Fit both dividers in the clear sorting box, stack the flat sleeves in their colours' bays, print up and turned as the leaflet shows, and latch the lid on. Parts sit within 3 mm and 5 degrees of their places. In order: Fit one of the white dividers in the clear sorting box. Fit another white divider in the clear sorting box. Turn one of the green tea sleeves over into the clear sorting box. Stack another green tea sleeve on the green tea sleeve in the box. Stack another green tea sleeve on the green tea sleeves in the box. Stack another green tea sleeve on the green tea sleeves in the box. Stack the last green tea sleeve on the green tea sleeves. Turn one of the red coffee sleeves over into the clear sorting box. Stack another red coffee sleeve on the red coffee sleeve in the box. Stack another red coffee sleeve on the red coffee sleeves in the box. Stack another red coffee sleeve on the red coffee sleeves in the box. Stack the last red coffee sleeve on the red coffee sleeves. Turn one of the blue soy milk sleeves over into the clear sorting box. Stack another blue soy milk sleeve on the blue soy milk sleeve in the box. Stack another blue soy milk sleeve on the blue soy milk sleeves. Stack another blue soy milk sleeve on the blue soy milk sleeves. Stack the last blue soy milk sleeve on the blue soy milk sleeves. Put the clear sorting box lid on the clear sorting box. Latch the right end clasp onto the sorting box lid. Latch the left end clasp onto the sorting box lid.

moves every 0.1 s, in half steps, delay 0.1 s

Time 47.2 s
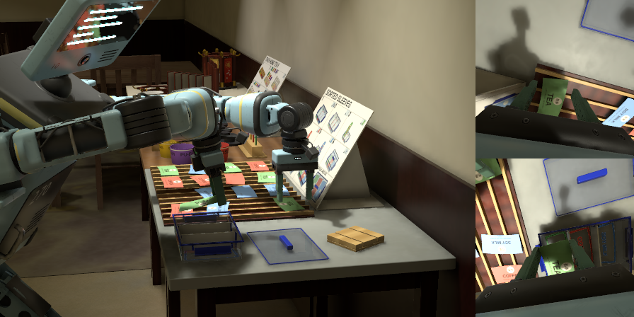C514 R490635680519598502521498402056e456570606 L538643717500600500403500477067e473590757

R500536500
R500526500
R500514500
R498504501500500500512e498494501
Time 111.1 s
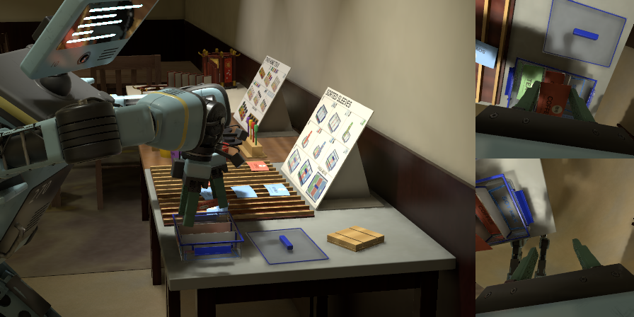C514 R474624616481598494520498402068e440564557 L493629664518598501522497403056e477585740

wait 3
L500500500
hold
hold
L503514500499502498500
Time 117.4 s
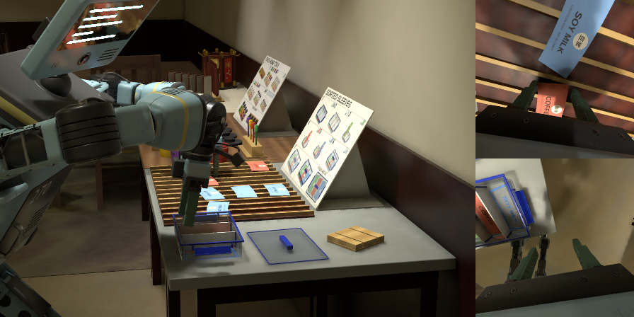C514 R474624616481598494520498402068e440564557 L475651796500600500597500525062e400586811

L502500499500500500497
hold
L500500500500500500497
hold
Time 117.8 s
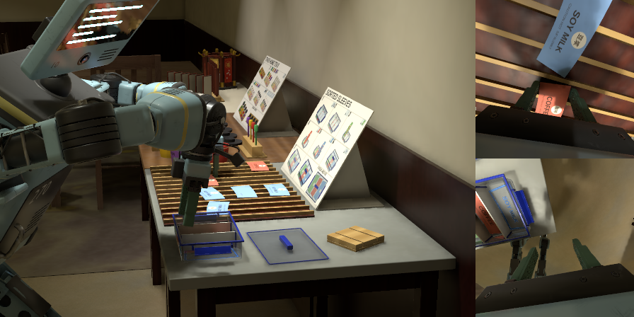C514 R474624616481598494520498402068e440564557 L475651796500600500597500525056e401587811

L500500500500500500497
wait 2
L500476500500500500496
L500452497500502500508
L503432475502510499500
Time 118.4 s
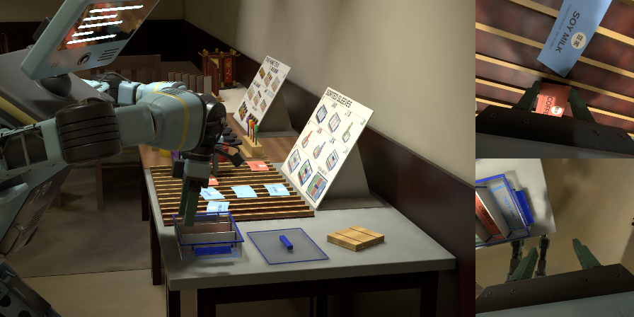C514 R474624616481598494520498402068e440564557 L476649796500600500597500525056e401586811

L506426444503520498500
L512446409503530498500
L514474384503540498500
L516490372503544498500
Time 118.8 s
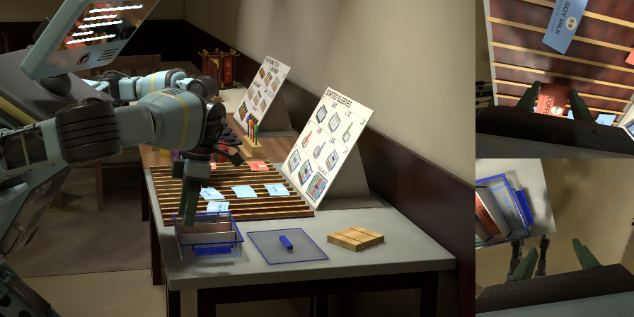C514 R474623616481598494520498402068e440564557 L477635784502600502599498511056e404586811

L516492369505546496500
L517492371505546496500e596506472
L517492371503546498500e602500464
L516492369503544498500
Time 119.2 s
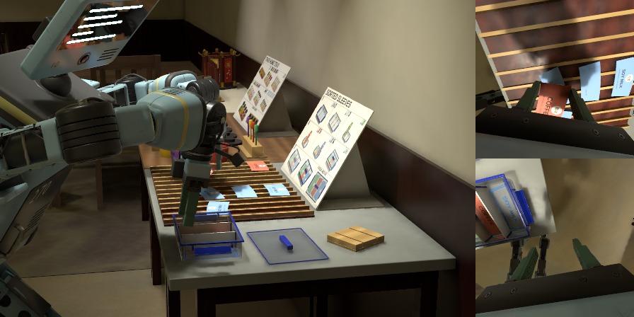C514 R474623616481598494520498402068e440563557 L481633757505600504597496477056e422588807

L517492371505544496500
L516492369503546495500
L516492372503546495500
L517492371503544498500e597492407
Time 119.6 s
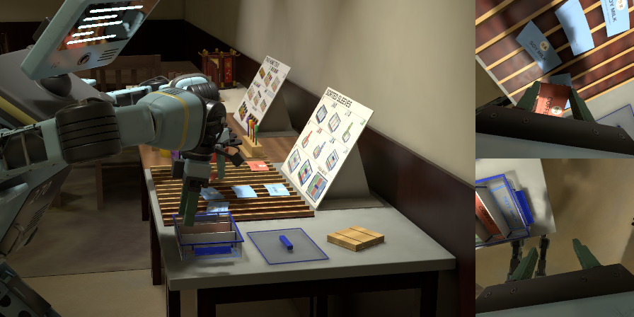C514 R474623616481598494520498402068e440564557 L484631728509599505584495446056e446588794

L518492368503544498500
L516492369503546495500
L516492369503546495500
L517492371503546495500e557488385
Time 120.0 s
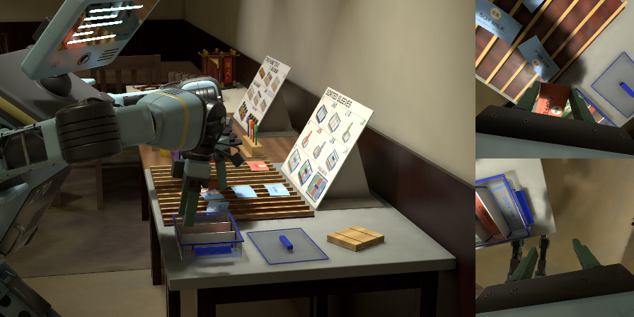C514 R474624616481598494520498402068e440564557 L488630700513599505561496421056e465587772

L516492372505544496500e546484384
L515492381505540496500e535490393
L513496398502536496500e522492409
L509510434500524497500
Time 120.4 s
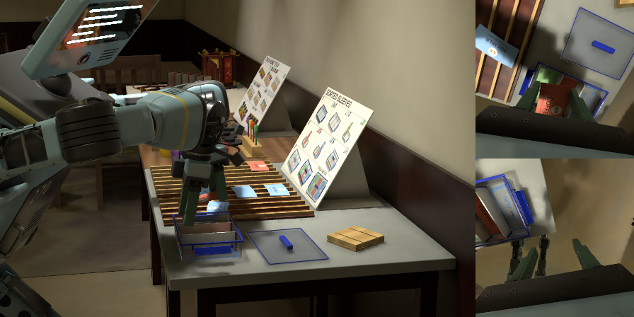C514 R474624616481598494520498402068e440564557 L491628673517598503532498405056e476585747

L505522468499512498500
L501522492
hold
hold
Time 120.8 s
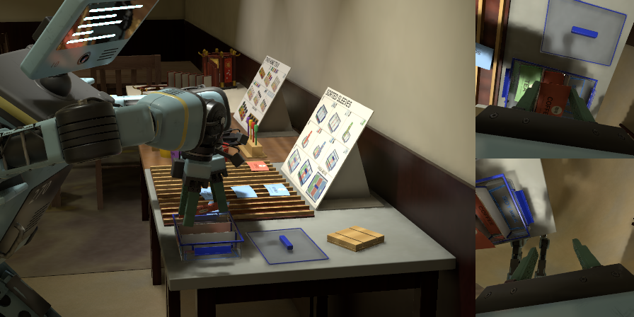C514 R474624616481598494520498402068e440564557 L493631664519598502521498402056e477586739

L500500500
hold
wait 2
L506512501
L510526503499498498500
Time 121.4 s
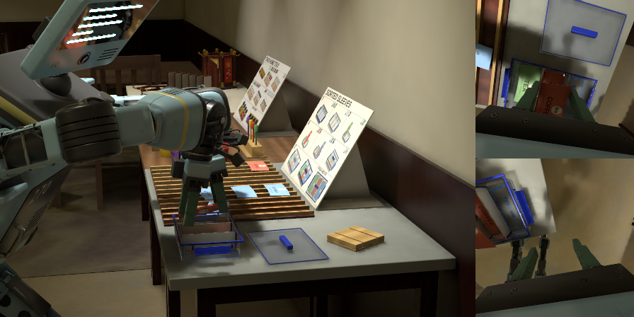C514 R474624616481598494520498402068e440564557 L493631663519598501521497402056e477586739

L508536504
L504538502
L500532500
L500522500
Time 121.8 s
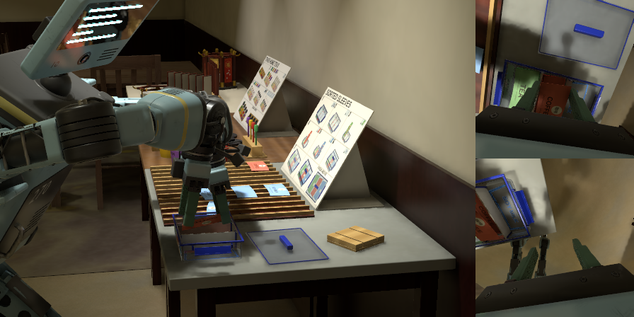C514 R474624616481598494520498402068e440564557 L494639664519598501522497402056e477590740

L500512500
L500504500500500500512
L500500500
hold
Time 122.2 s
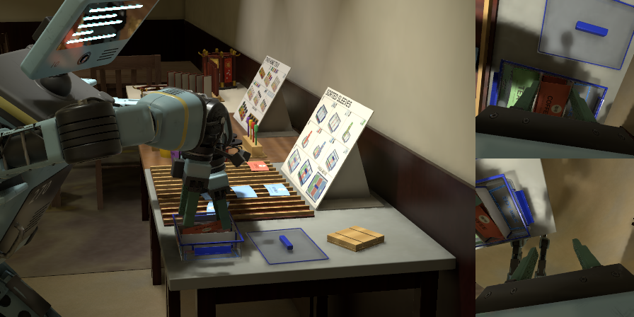C514 R474624616481598494520498402068e440564557 L494641664519598501522497402067e477592740

hold
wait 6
L501478502
L502460509500498500500
L505462545501488502500e495476535
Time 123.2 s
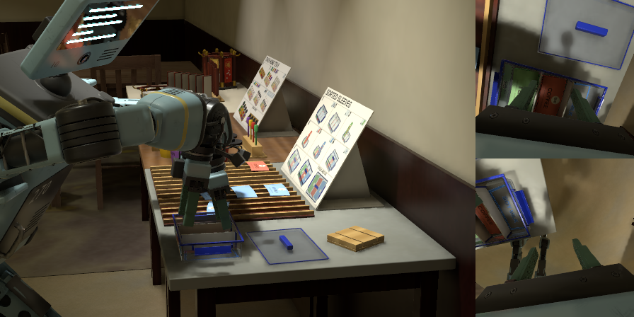C514 R474624616481598494520498402068e440564557 L494640664519598501522497402068e477591740

L511476584501478502500e487482570
L514490614500472500500e475494594
L516498623500470500500e466502601
L517502627501468502500e457500603
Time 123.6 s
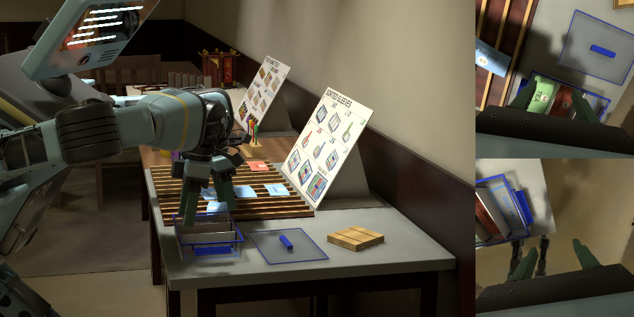C514 R474624616481598494520498402068e440564557 L496634680519598504535497406068e474587753

L517500627501466502500
L516500628501466502500
L516502628500468503500
L516502628500468500500
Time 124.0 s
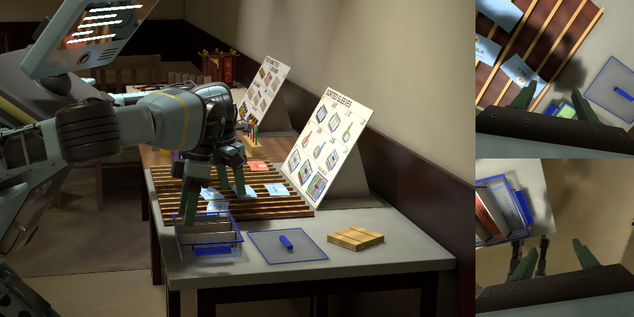C514 R474624616481598494520498402068e440564557 L500634707517598508557498418068e464588774

L517500627500468500500
L517500627501466502500e437496563
L517502627501466502500e442492552
L516500626501468502500
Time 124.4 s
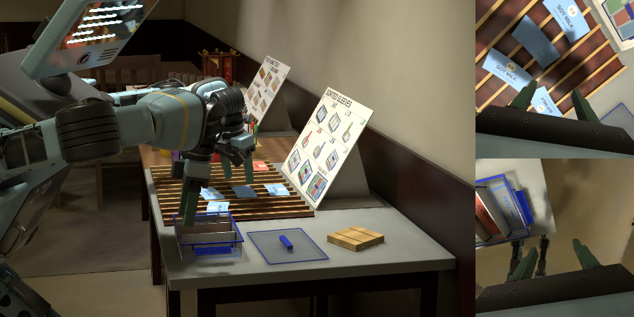C514 R474624616481598494520498402068e440564557 L503634735513598512575498434068e450589790

L517500627500468500500
L516502626500468500500
L517500627501468502500
L517500627501468502500
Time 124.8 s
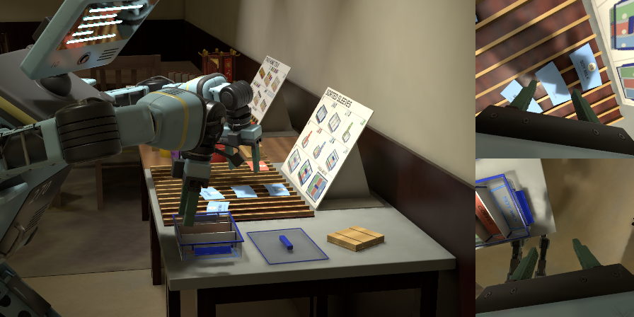C514 R474624616481598494520498402068e440564557 L506634763509599514589498454068e439589799

L516500626503468500500
L516500628502466499500
L517500627500466500500e491494505
L517502627501468502500e507490497
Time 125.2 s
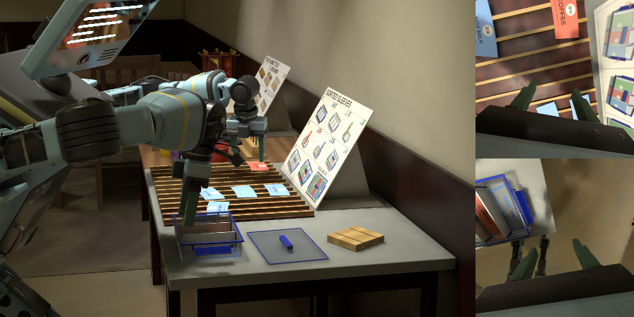C514 R474624616481598494520498402068e440564557 L510634790505599516597499477068e433589802

L517500624503468500500
L516500616503470500500
L515500606502474499500
L514508591502478499500
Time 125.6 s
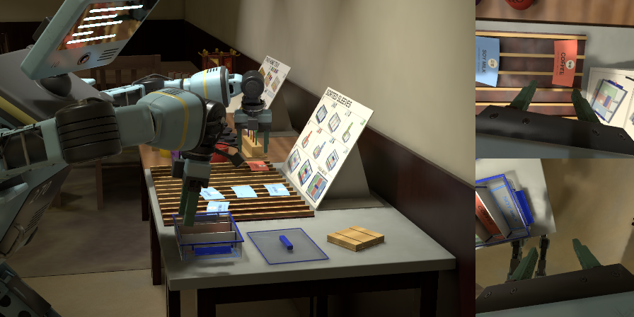C514 R474623616481598494520498402068e440564557 L512634817500599517600500501068e437588800

L511522575503480500500
L511532558501484502500
L509536534
L506534511502498499500
